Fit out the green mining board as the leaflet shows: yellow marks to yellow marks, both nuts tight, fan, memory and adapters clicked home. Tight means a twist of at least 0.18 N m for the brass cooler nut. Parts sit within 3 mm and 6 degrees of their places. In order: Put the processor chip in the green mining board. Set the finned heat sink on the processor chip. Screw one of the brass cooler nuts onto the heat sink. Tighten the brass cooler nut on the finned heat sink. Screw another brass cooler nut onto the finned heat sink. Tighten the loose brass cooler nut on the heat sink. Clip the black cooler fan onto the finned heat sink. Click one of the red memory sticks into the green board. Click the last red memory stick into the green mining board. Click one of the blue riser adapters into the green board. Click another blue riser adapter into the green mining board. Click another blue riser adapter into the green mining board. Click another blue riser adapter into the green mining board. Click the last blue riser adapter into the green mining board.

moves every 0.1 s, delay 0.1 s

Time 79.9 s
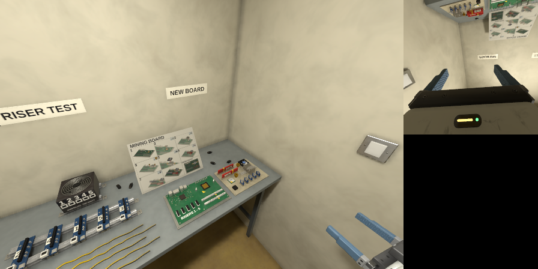C530 R601606312468507595405500468110e567525259 E503530

hold
B503500495
B510500481
B519499460
R501501502 B528499440
R501500500 B534499424
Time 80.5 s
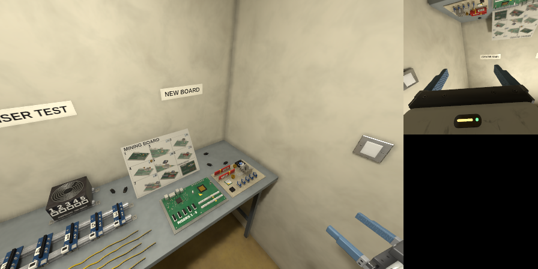C530 R601606312468507595405500468110e567525258 E503530

B536499415
B534499411
R500500499 B528499416
B520498430
R500500499 B509498452
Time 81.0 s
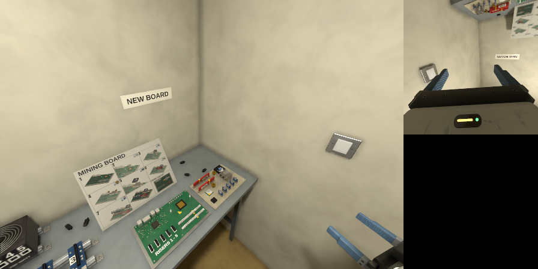C530 R601606312468507595405500468110e567525258 E503530

hold
R499499499
R500500501
hold
hold
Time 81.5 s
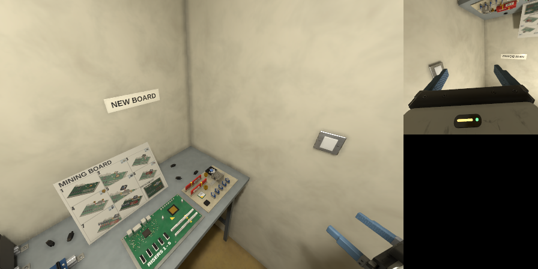C530 R601606312468507595405500468110e567525259 E503530

hold
B500500500 E501501
E506516
E517542
E527569
E532581
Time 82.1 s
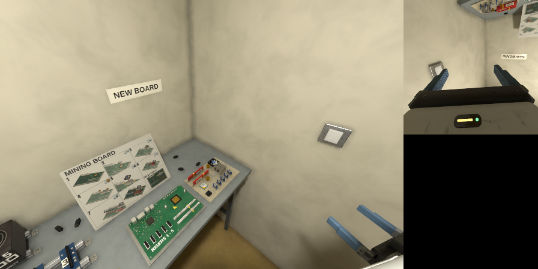C537 R605603308473507596404500473110e569522256 E506537

E528570
hold
hold
hold
hold
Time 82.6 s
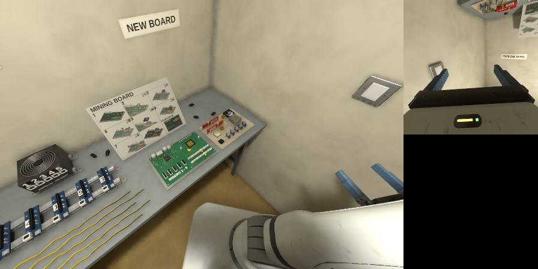C551 R612598300482507598402500482110e571518252 E511551

hold
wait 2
R496503507498496499460
R491506516495491499460
R485511526492485498460
R479515533489480496460
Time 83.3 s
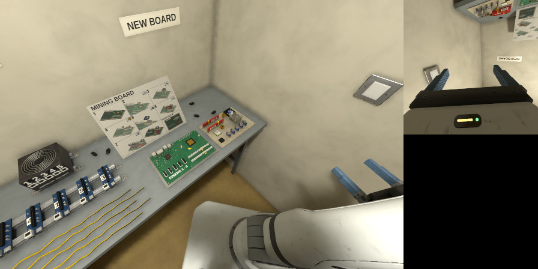C551 R609601306472513595404500471098e571518255 E511551

R473520539486475494460
R469522542485472492460
R466524541485471489463
R466524539485471487500
R465525537486471485500
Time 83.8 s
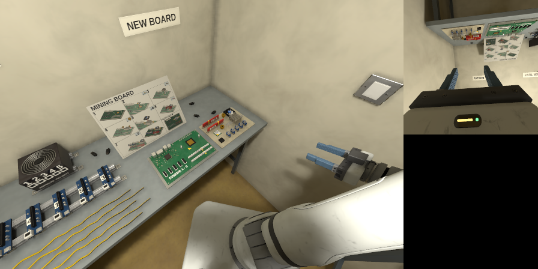C551 R595611324439538569425501434057e572518264 E511551

R465525536487471484500
R465525535489472482500
R466525535491472480500
R466524535493473479500
R466524536496474478500
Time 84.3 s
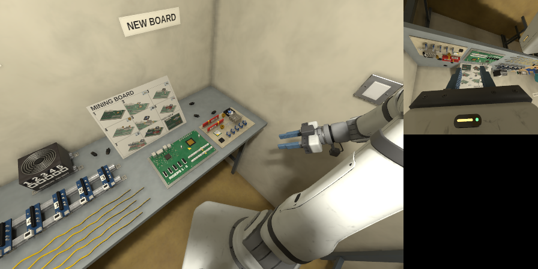C551 R576625344434572521472501404043e568520282 E511551

R466522538499474477500
R465521539501475477500
R465520541503476478500
R463519542506476479500
R461518542508477480500
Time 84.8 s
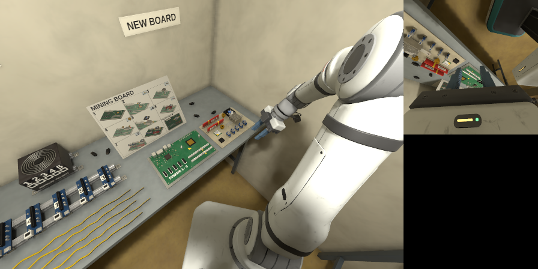C551 R558636364463593499517506402043e557522296 E511551

R458517543510478480500
R456516543512478482500
R454515542513478484500
R456514538513481487500
R459513533513483490500
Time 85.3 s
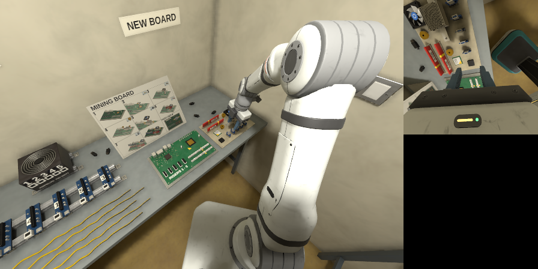C551 R537643383490599508553512416043e546526305 E511551

R468510524510487493500
R478508516507491496500
R489504508504496498500
hold
hold
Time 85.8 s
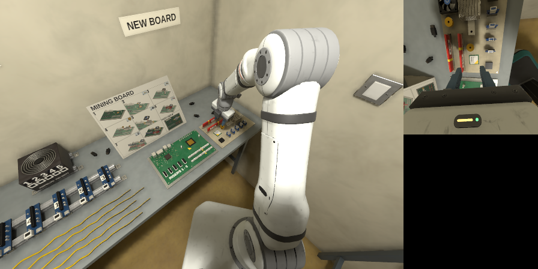C551 R525647392497598520568516428043e537530311 E511551

hold
hold
hold
R500505501494499499500
R499514503487499499500
R498533504485499498500
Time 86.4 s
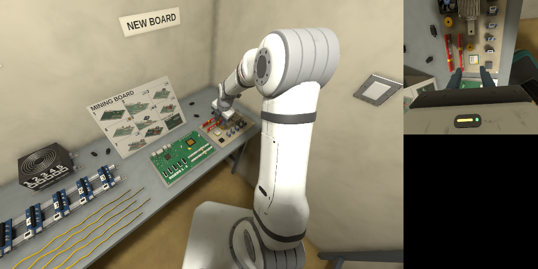C551 R525648393497598517568515428043e537530312 E511551

R498547503487500498500
R499545501493500499500
R499534501497500500500
R500517500
hold
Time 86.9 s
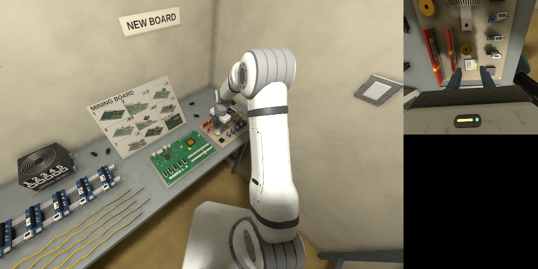C551 R524667394499600499568500427043e534544329 E511551

hold
hold
hold
R500503500
R500507500501500500500
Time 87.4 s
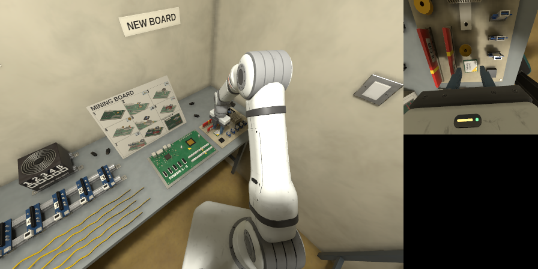C551 R524668394499600499569500427043e535544329 E511551

R500512499
R500514499
R500510500
hold
hold
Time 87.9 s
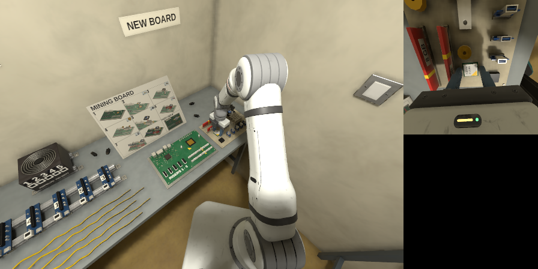C551 R524673394499600500569500427043e534546331 E511551

hold
R500500500500500500485
hold
hold
hold
hold
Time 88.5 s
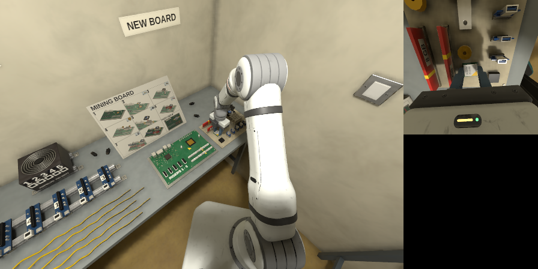C551 R524673394499600500569501427031e534546331 E511551

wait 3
R498489499501500500500
R495479497503500501500
R486472492508501503500
R475474487513501504500
R461479481516502505500
R451486476514502504500
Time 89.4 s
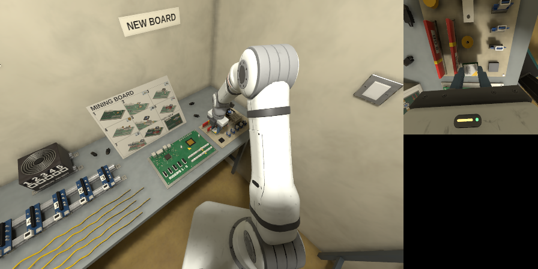C551 R517663390496599514568513427031e531535318 E511551

R445494473506502502500
R444500474496501500500
R449506476487501497500
R457512479482502496500
R471517486485501496500
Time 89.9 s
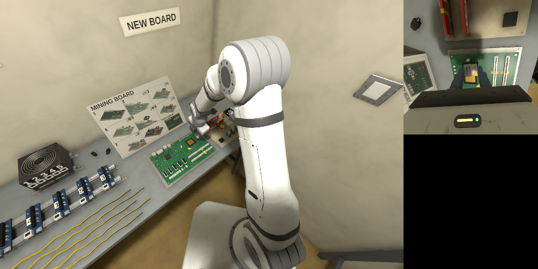C551 R491662377497599512565512425031e518536315 E511551

R484518493490500498500
R495512497
hold
R500500500500500500500
hold
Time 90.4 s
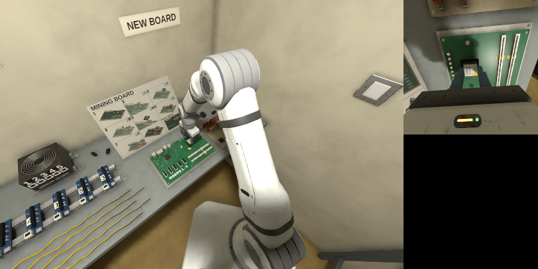C551 R485668374499600500565500424031e514540318 E511551

hold
R500502501500501499500
R500505502
R500506501
R500505500
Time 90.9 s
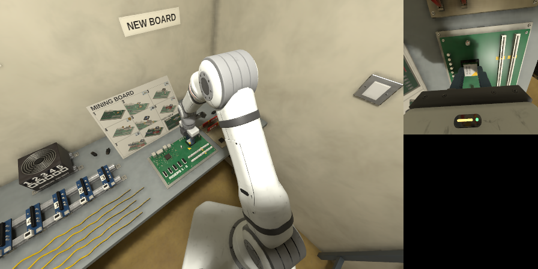C551 R485669375500600500564500423031e513542320 E511551

hold
R500501500
hold
hold
R500500500500500500510
R500500500500500500509
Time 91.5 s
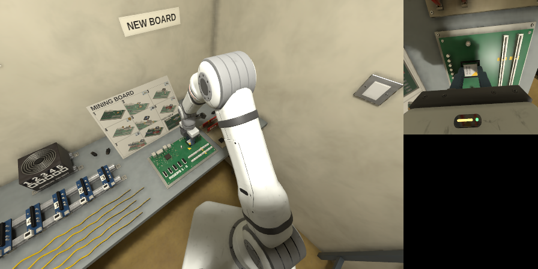C551 R485670375500600500564500423031e513542320 E511551

hold
hold
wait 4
R504493502501498500528
R509485505504495500500
R520482513508487499500
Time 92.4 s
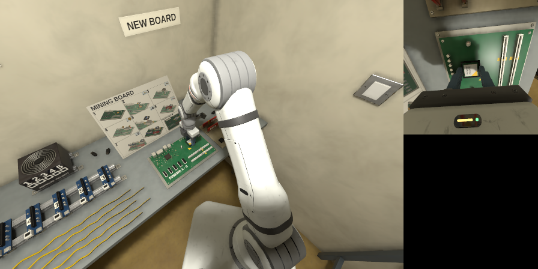C551 R486668375500600501566500425048e515540318 E511551

R531484521512479499500
R540488527514474498500
R544489529514472497500
R545490530513471496500
R545492531511471495500
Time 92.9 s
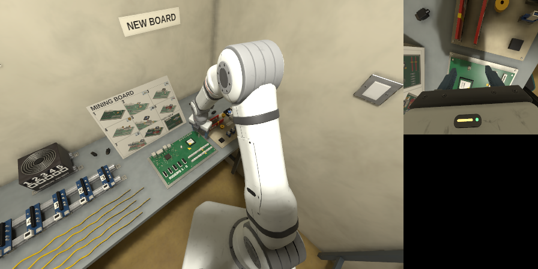C551 R501662386499598520587511453068e523535316 E511551

R546492532510470495500
R547493531508470494500
R548494531507470494500
R547495532505470494500
R547495532503470495500
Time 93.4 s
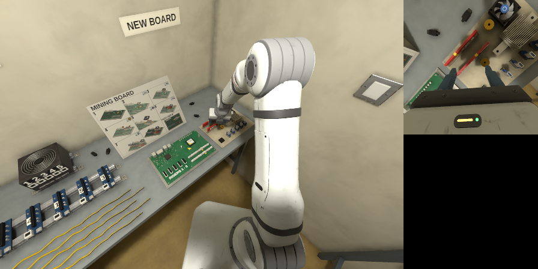C551 R527658403491594533599506509068e540536321 E511551

R546496531502469495500
R545498530501470496500
R542501528500471497500
R533505522499478499500
R522508514499485500500
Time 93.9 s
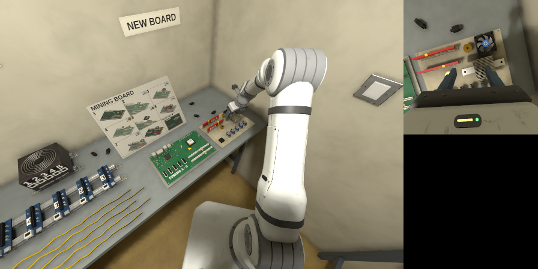C551 R549657419481594528582500557068e554546330 E511551

R510506506500492500500
R503502502
hold
hold
hold
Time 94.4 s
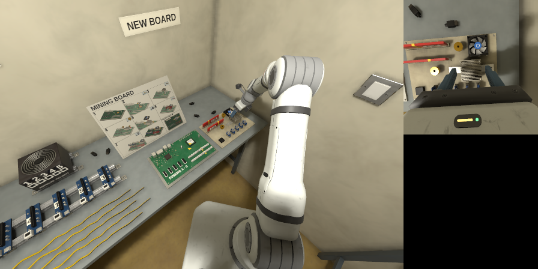C551 R553659421478594525576500565068e556549333 E511551

hold
R500505499499501499500
R500510499
R500517500
R500520500500500499500
R500520500
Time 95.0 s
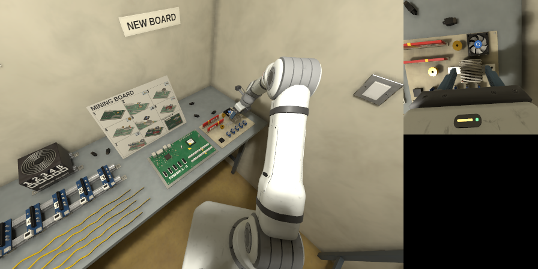C551 R553664421479595524577500564068e556551335 E511551

R500517499
R500510499
hold
R500500500
hold
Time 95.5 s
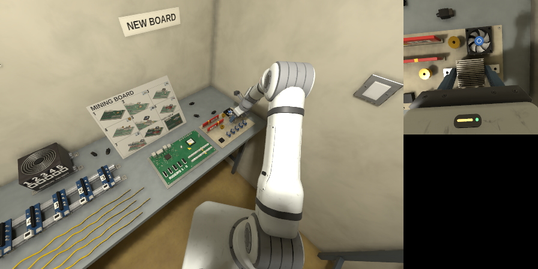C551 R553670421480595524577500564068e556554337 E511551

R500500500500500500484
hold
hold
hold
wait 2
R499490500
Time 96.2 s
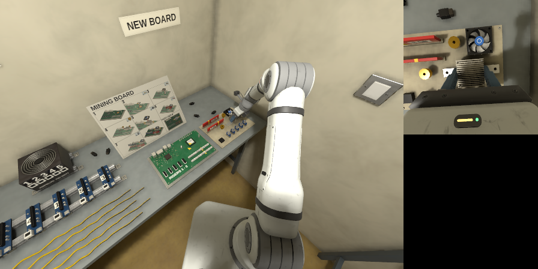C551 R553670421480595524577500564058e556554337 E511551

R497479498
R489469493
R479467486
R466472478
R457480472
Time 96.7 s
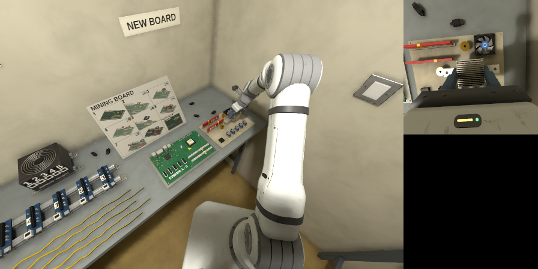C551 R547658417480595525577499564058e553547331 E511551

R451488468
R450493467
R450497466
R450499467
R449501467
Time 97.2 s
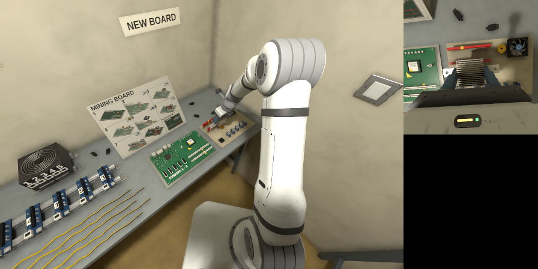C551 R522654401480595525577499564058e541536320 E511551

R449502467
R450504467
R450505467
R451507468
R455507470
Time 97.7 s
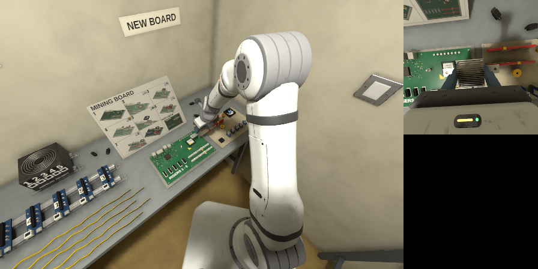C551 R494657383480595525577499564058e526531311 E511551

R466509477
R478510485
R489508493
hold
hold
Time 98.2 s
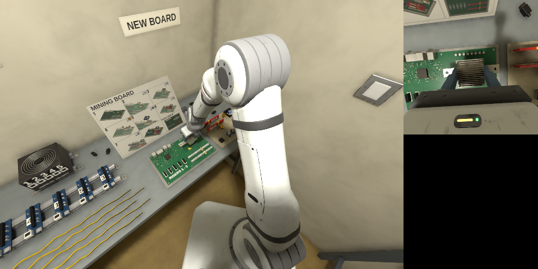C551 R484661375480595524577500564058e520532309 E511551

hold
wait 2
R501501500
R501504500
R501506500
R501506499
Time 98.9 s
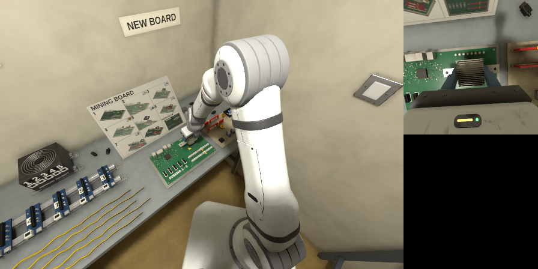C551 R484662376480595525577500564058e520532310 E511551

R501506499
R501507500
R500505501
R500503500
hold
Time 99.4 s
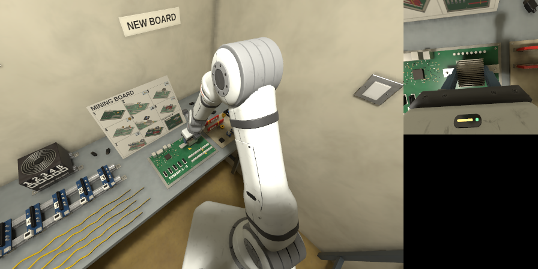C551 R484665376480595524576500564058e519534312 E511551

hold
hold
hold
R500500500500500500510
R500500500500500500508
hold
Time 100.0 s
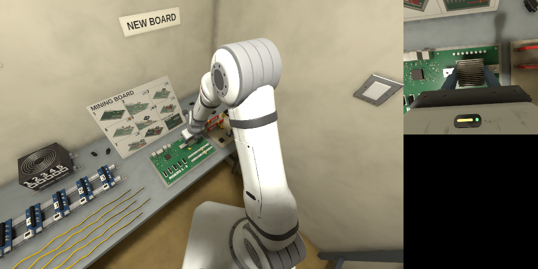C551 R484666376480595524577500564063e519534313 E511551

hold
R500498500
R500492500
R500485500
R501480500
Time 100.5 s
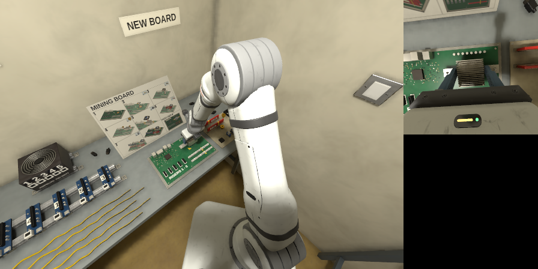C551 R484664376480595524577500564066e520533311 E511551

R500480500
R500488500
hold
hold
R504494502501499500469
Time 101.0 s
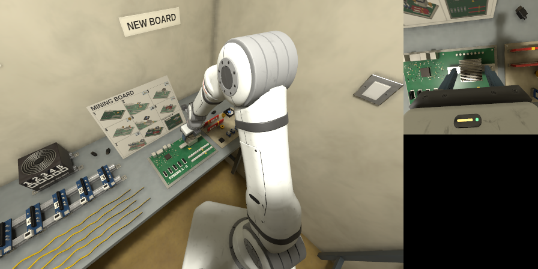C551 R484658376480595524577500564066e521530308 E511551

R509488505502499498500
R522487512505497495500
R534491520507494492500
R545495526506492491500
R549498528503491490500
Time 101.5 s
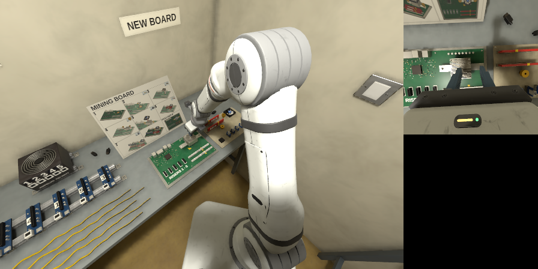C551 R495653382485594530572489569035e527529307 E511551

R551502529498490490500
R551505529493489490500
R550507529488489491500
R547510527485490492500
R541516523484492494500
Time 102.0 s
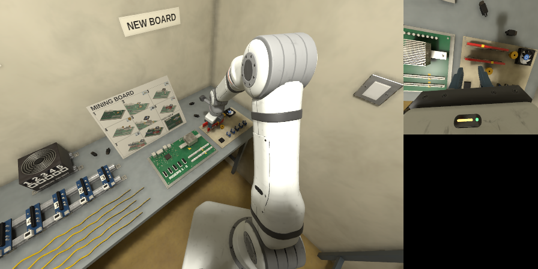C551 R517654395495598521557486581035e534533316 E511551

R533522518485493496500
R520524511490495498500
R509522505495498499500
R502514501498500499500
hold
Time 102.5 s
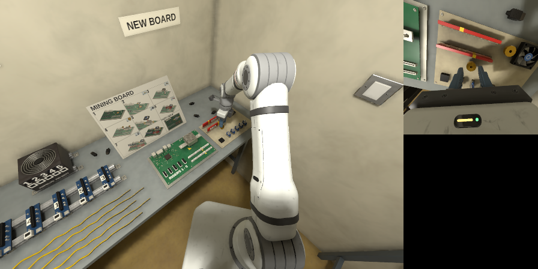C551 R532665403500600500548500588035e538547331 E511551

hold
R500499499
hold
hold
R500503500500499500500
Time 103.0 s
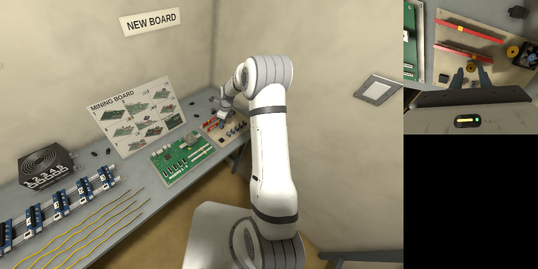C551 R532666403500600499548501588035e538548333 E511551

R500506500
R500510500501499500500
R500512500
R500509499
hold
